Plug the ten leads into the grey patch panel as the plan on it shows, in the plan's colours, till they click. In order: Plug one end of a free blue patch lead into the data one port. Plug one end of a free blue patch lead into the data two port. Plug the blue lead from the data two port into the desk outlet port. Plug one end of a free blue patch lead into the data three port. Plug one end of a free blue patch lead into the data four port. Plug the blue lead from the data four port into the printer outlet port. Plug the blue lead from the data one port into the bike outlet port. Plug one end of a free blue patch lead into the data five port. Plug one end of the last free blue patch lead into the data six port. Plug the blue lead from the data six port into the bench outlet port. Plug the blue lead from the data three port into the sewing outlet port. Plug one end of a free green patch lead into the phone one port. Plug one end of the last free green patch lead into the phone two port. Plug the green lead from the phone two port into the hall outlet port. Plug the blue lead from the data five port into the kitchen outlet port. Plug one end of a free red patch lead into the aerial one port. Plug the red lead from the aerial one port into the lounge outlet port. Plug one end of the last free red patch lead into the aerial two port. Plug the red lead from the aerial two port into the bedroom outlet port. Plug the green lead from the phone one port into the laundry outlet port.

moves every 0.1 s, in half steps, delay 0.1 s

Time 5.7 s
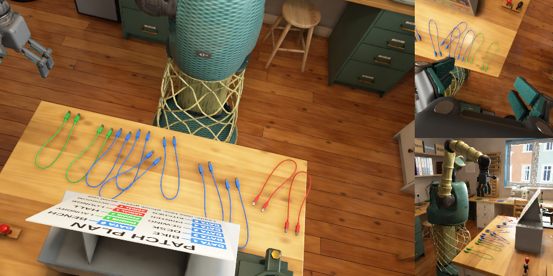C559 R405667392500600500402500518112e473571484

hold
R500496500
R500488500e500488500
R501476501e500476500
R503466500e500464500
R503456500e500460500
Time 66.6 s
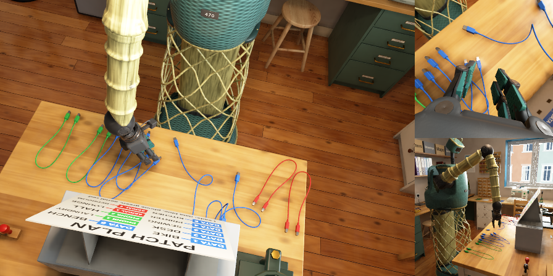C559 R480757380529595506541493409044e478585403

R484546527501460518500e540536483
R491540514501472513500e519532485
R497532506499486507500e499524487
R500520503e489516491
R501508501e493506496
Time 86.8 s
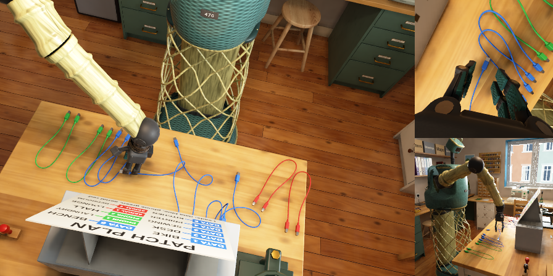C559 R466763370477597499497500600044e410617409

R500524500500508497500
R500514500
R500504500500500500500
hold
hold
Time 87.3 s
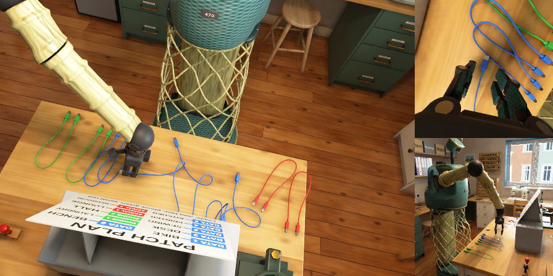C559 R466768371481598502507500600044e407621409

R501512501500490494485
R504524504500482489500
R504528504500478489500
R503526503500478489500
R504532501
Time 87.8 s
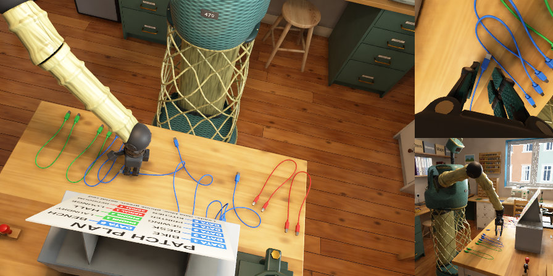C559 R466772371486599500496499600029e405624410

R503536500500496497500
R501532501
R500522500
R500510500
hold
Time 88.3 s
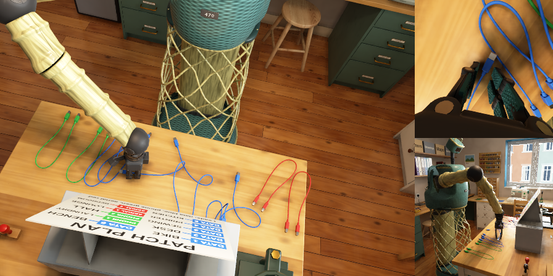C559 R467780371490599499490499599029e404630409

hold
hold
R500506500501500501490
R500506500500500503490
R501506501499500501490
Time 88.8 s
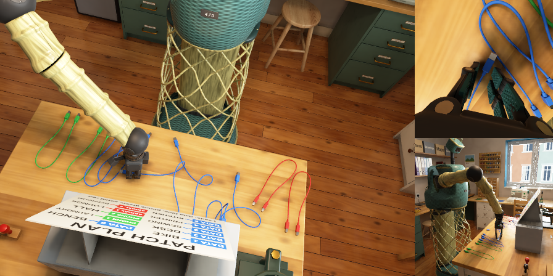C559 R467780371490600499490500599027e404630409

R500506503500500500490
R500506503501500501491
R500506500501500501493
R500506500501500501493
R500506500500500500493
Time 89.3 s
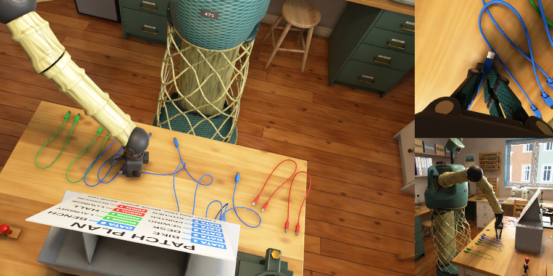C559 R467780371490600499490500599013e404630409

hold
hold
R500490500
R501472499501498501500
R514440494500490500500
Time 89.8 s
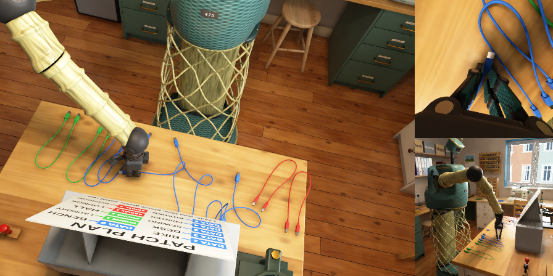C559 R467779372490600499490500599013e404630409

R531412489500480500500e501444513
R550396482501468501500
R567390474501456501500
R581396468501448501500
R592406463500444500500
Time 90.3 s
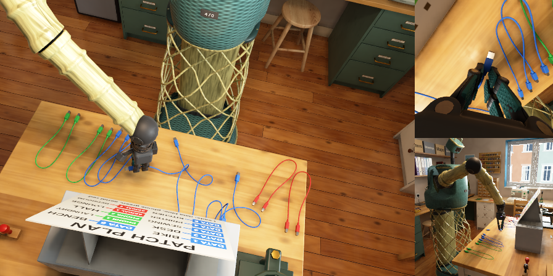C559 R476756368490599497467500594013e407615411

R604426460500442500500
R614446456500440500500
R623470452500438500500
R626486449499440499500
R623496449499444499500
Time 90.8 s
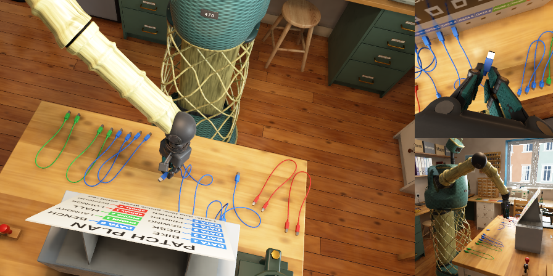C559 R505738356493599493422499563013e424608404

R616500450499450499500
R599506450499458499500
R577514447499468499500
R544522442499476499500
R516526442499482499500
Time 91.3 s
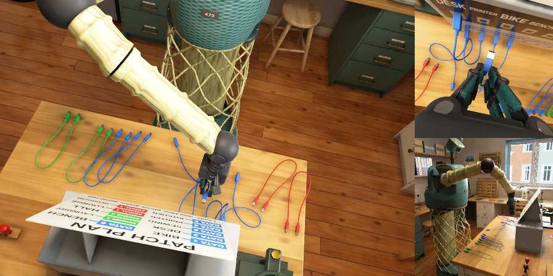C559 R534739342497600491403499524013e444617394

R499522453499490499500
R493516470
R496508487
hold
R499500499
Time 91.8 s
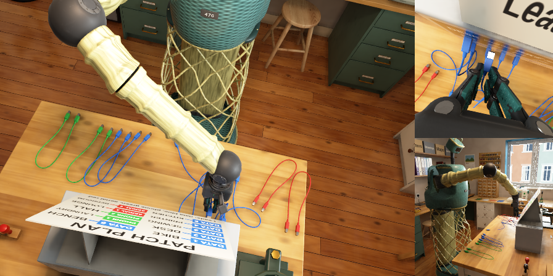C559 R535744332498600490401500515013e448625391

hold
hold
hold
R499500496
R496500490
R496500487
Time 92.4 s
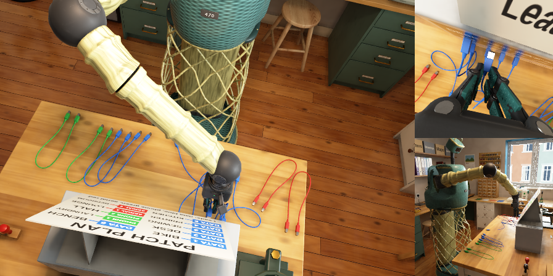C559 R535744332498599490401500515013e448625391

R497500489
R499500490
R499500490
hold
hold
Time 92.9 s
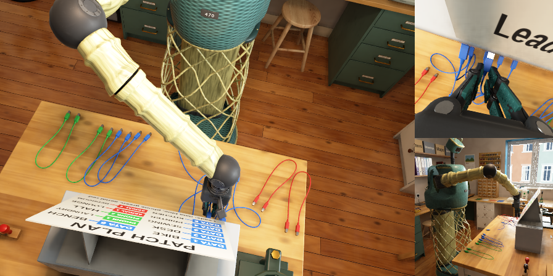C559 R534744329498600491401500515013e448626391

hold
R497500489
R496500482
R496500479
R496500479
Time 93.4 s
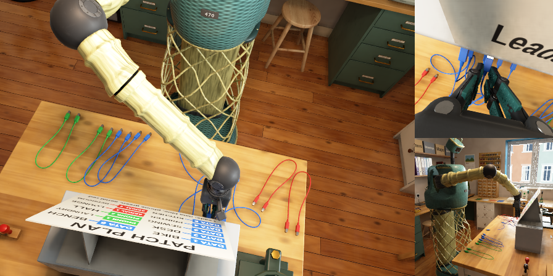C559 R534744328499600491401500515013e448627390

R496500482
hold
R499502493
R500502500
R500500503
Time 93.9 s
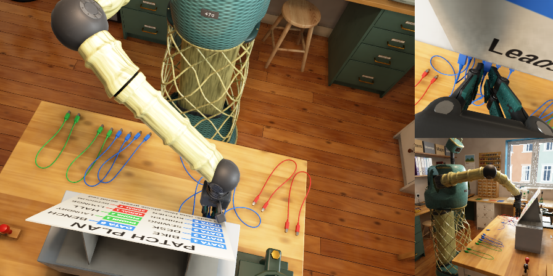C559 R534744327498600491401500515013e448628390

hold
hold
R499500501500500500517
hold
hold
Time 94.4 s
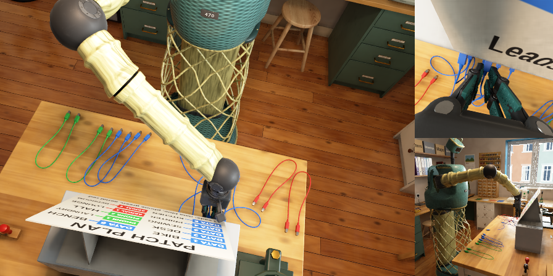C559 R534744327499600490401500515018e448627390

hold
hold
R503490503
R503476509499502501500
R503464514499516501500
R504458518500534500500
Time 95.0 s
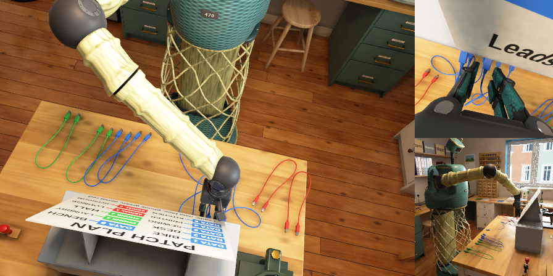C559 R534742327498599490401500516030e447625391

R511458523500550500500
R518464530499558501500
R524474536499562501500
R528484537499562501500e541460505
R529492536499564501500
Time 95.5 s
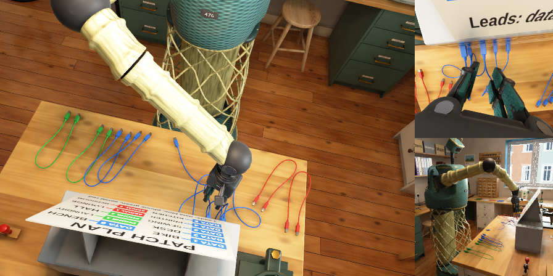C559 R538732336493599491422500563030e454612393

R531496534499564501500
R531500534501564501500
R528500531501562501500
R528502531499562501500
R528504531499562501500e542484503
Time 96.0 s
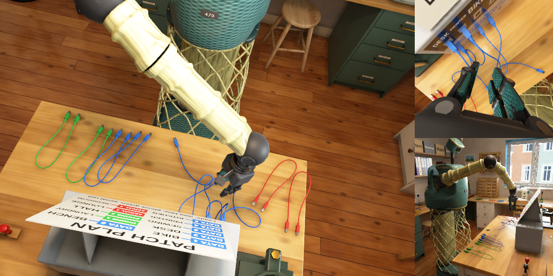C559 R546731344488599496465500594030e464608393

R528508531501562501500e544488502
R525510528501562501514e538492502
R524516527500564503500
R522520526500564503500
R522524523500562500500
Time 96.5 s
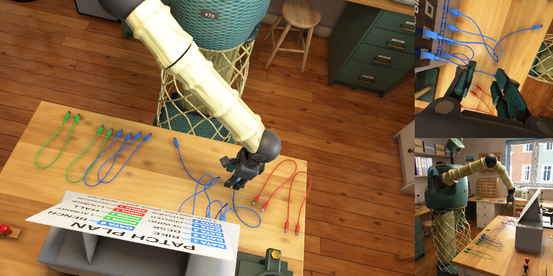C559 R553735352485599505530500596044e477605393

R520528520500562500500
R518532521501564501500
R515532519501562501500e525508497
R514534517501562501500e525508497
R517536517500562500500e523510497
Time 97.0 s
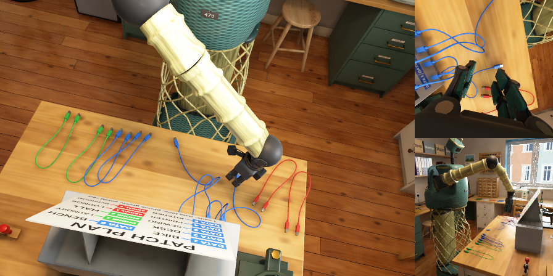C559 R558742357489599512574500567044e482608393

R514538517500562500500e520512497
R513540516503562500500e509520494
R513542516503564500500e492536489
R514544514500564500500e493532490
R513546513500560500500e489538489
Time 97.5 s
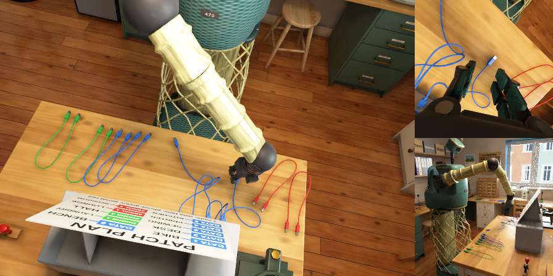C559 R562754362499598518600500508044e485615391

R513546513501558499500e492538489
R510544510501550499500e501526493
R506538506500538500500e510518496
R503530503500524500500e509514497
R501524501
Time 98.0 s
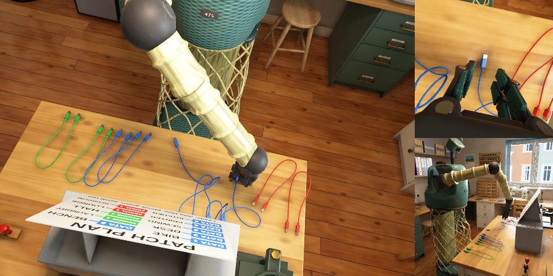C559 R565765364506598518594500466044e485621389

R500514500
R499506501
hold
hold
R492522500490502504485e516500502
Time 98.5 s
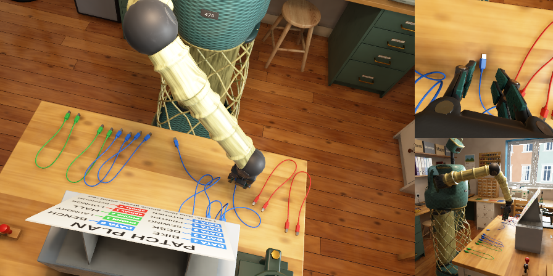C559 R565768365507598518592500462044e486623388

R486544500483504508500e527506502
R491550503487502504500
R497542503
R499530499
R500522500e497526494
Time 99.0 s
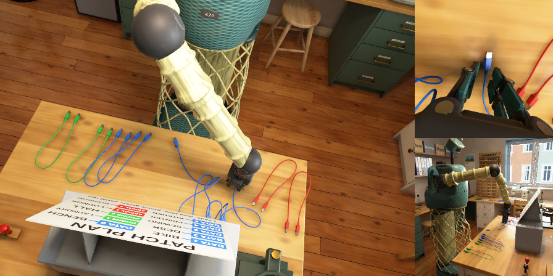C559 R563778365505599510592500460029e490626388

Re493516496
hold
hold
hold
R500506500501500499490
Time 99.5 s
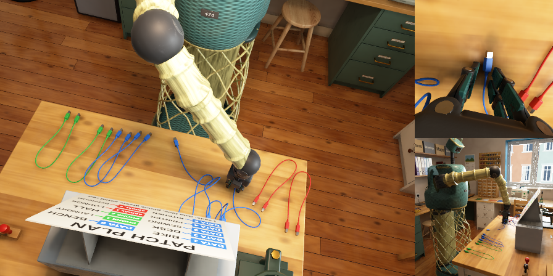C559 R563780364504600509592500460029e490629388

R500506500501500499490
R501506501500500500490
R503506500500500500480
hold
hold
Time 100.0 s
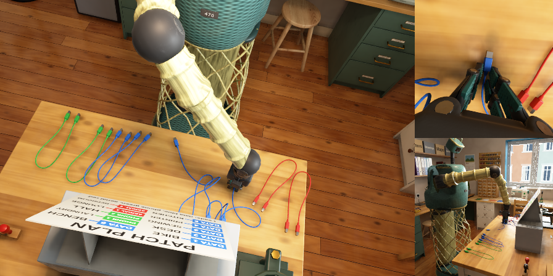C559 R563780364504600508592500460014e491629388

hold
hold
R500490500
R500474500501498499500
R496454499501484499500
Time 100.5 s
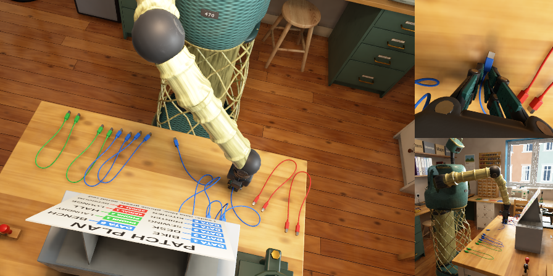C559 R563779365504600509592500460013e490628388

R493442499500468500500
R489442497501452501500
R487446493501440501500
R486450491501436501500
R485454493500436500500
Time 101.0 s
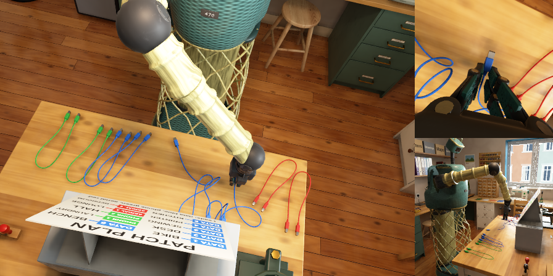C559 R561765364501599510600500493013e481622388

R483456494500436500500
R485458493500436500500e473486504
R485460490501436501500e476486504
R483462491501436501500e476488504
R483462491500436500500e473488504
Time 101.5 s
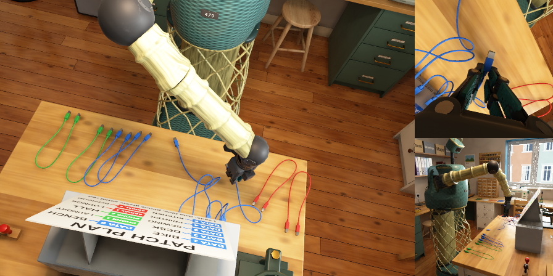C559 R556754361495599509586500551013e473618389

R482464493500436500500e473488504
R479466490500436500500e472486505
R479470490501436501500
R476472487501436501500
R475474486500438500500
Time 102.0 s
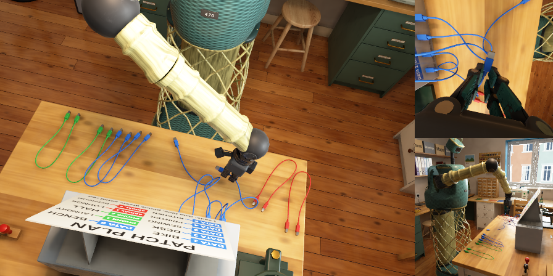C559 R551744359491599504541500591013e465615391

R470478484500436500500
R466482486500436500500
R465488484500436500500
R465492481500436500500
R465496481500436500500
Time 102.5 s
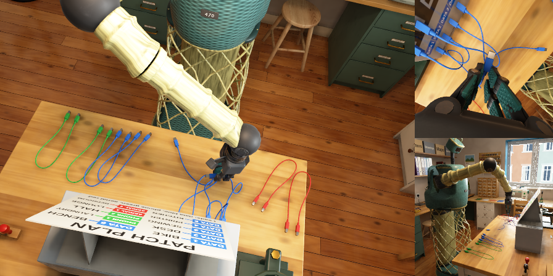C559 R542739355490599498482500598013e455614392

R463500483500436500500
R461502480500436500500
R461502480501436501500
R462502476501438501500
R462504470500438500500
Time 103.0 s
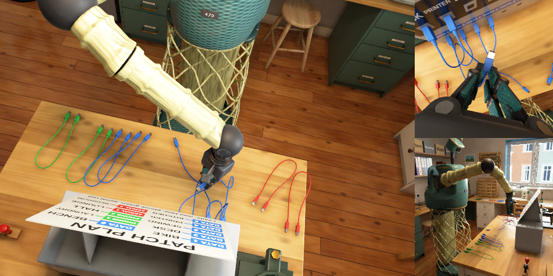C559 R532738349493599493429500570013e443617394

R468510464500438500500
R473516462500442500500
R483520460500452500500
R492518460497466500500
R497514469497482500500
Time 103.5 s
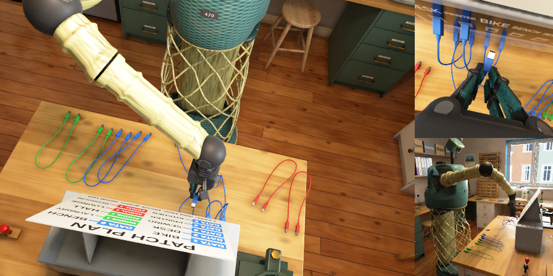C559 R524742340497600491403500524013e434623395

R497510477
R497504489
R500502497500500500500
hold
hold
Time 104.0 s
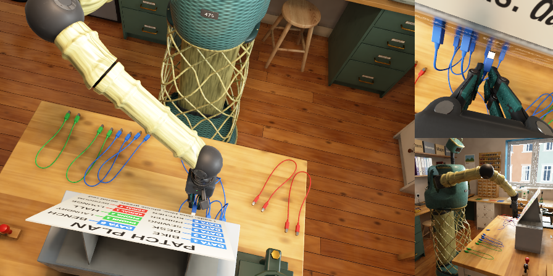C559 R523744335498599490401500516013e435626394

hold
hold
R499500493
R497500486
R499500484
R497500486
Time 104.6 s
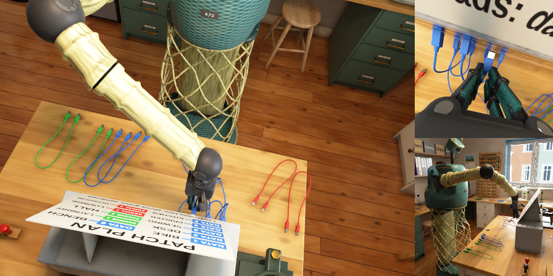C559 R523744332498599490401500516013e435627394

R497500489
R499500490
hold
R500500494
hold
